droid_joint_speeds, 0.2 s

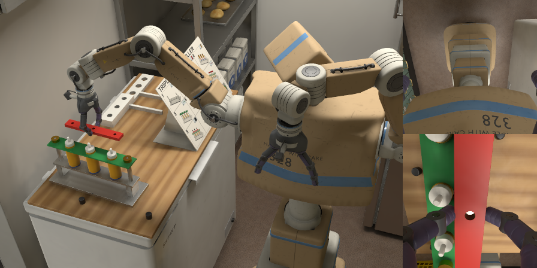R joints 2 138 -78 80 -17 57 -92, 61 -741 248, 0 0 -100, -100 6 0, 26, tips 0 -21 146, 0 21 146. L joints 167 -14 -126 77 -28 83 -63, 282 -11 435, 0 0 -100, 0 -100 0, 126, tips 0 75 146, 0 -74 147. Torso joints 542. Base. Camera 1285 194 1390, -72 -31 -63, -36 93 -5

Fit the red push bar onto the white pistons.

[-0.01, 0.00, 0.02, 0.00, 0.00, 0.00, 0.01, 0.91, 0.000, 0.000, 0.000, 0.000, 0.000, 0.000, -0.01, 0.00, -0.02, -0.01, 0.01, 0.00, -0.01, 0.00, 0.000, 0.000, 0.000, 0.000, 0.000, 0.000, 0.000, 0.000, 0.000, 0.00]
